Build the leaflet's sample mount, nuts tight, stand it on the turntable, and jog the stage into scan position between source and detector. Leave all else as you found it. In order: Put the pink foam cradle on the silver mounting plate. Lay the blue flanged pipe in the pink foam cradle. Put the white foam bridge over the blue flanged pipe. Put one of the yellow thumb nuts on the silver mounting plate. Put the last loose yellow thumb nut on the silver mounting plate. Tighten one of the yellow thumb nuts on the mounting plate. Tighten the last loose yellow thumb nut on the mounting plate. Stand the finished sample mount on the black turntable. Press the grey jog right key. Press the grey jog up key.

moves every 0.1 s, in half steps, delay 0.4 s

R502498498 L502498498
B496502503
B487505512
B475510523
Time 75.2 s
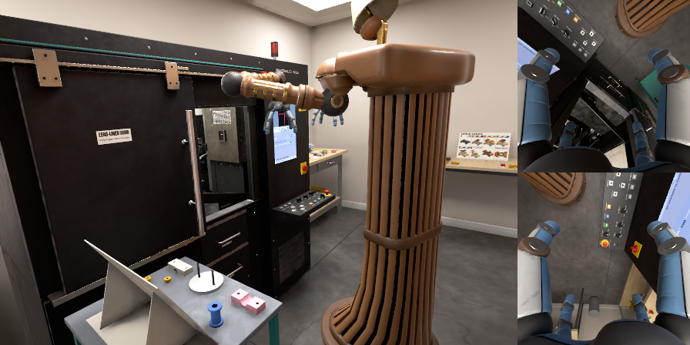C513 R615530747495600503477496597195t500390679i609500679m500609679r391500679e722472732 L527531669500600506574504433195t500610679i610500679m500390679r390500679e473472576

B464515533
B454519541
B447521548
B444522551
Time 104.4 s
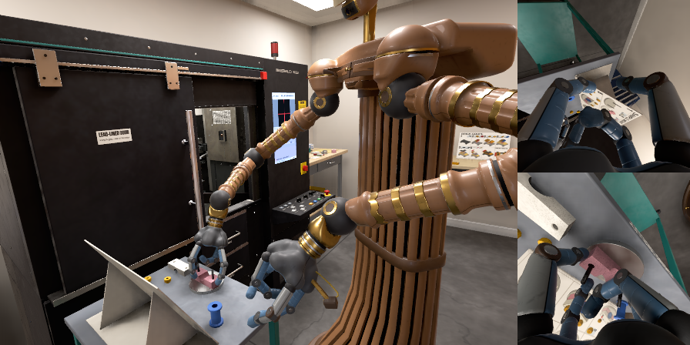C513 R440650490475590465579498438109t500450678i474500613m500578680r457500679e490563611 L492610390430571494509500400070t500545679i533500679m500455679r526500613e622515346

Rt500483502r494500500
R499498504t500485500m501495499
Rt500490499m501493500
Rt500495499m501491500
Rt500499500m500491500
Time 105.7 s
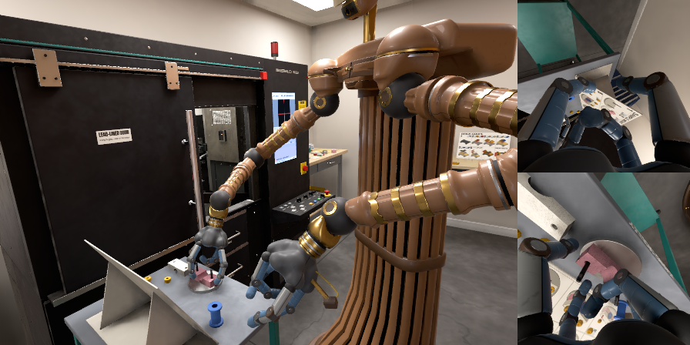C513 R440650490475590465579498438124t500428679i474500613m499571679r451500679e490563611 L492610390430571494509500400070t500545679i533500679m500455679r526500613e622515346

R501428504t500499500m501501500
R495412507t500498500m501498501
R485410516e473448516
R467416528
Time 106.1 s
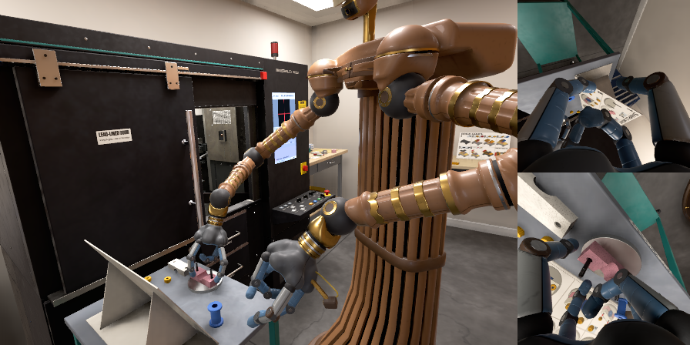C513 R440643490475590465578498438130t500428679i474500613m500577678r451500679e489561612 L492610390430571494508500400070t500545679i533500679m500455679r526500613e622515346

R448434542m500499500
R436450553502500500500 L499500506
R429460560 L493508524
R427466561500502502500 L485518544500498500500
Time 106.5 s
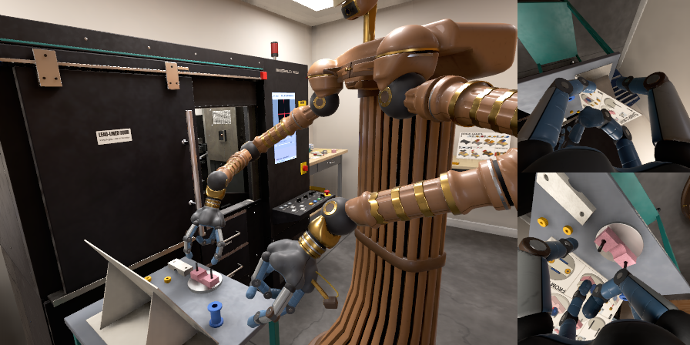C513 R436626493475590465578498438130t500426679i474500613m500575679r451500679e485551617 L492610390430571494508500400070t500545679i533500679m500455679r526500613e622515346

R429468558500502502500 L475526565500496500500
R434472555 L468532581500494500500
R448478544 L466538589498494500500
R466484530500502502500 L465540592498494500500
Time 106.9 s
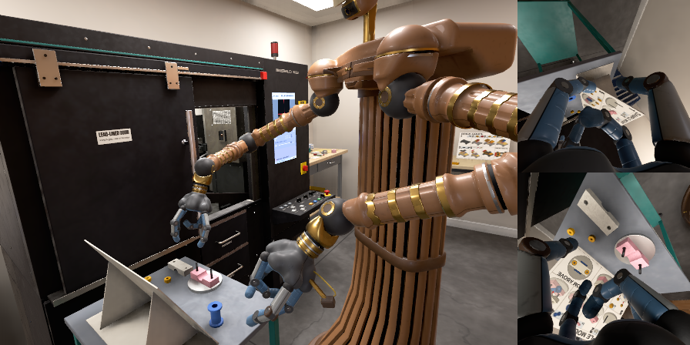C513 R420617505474590466578499437129t500426679i474500613m500575679r451500679e484542623 L490612395430571494509500400070t500545679i533500679m500455679r526500613e619521346

R483488518 L464538590500494500500
R494494510 L466538589500494500500
L468538587500494500500
L470536580498494500500
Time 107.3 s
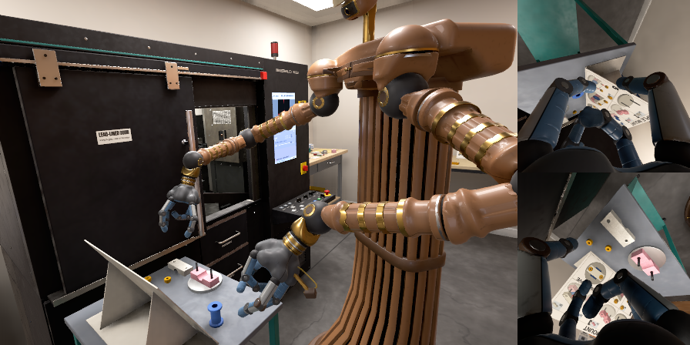C513 R409612514474590467578499437129t500426679i474500613m500575679r451500679e483538626 L482620413430571491513500401070t500545679i533500679m500455679r526500613e605541351

L477526564
L485518546500498502500
L493510524
L498502511
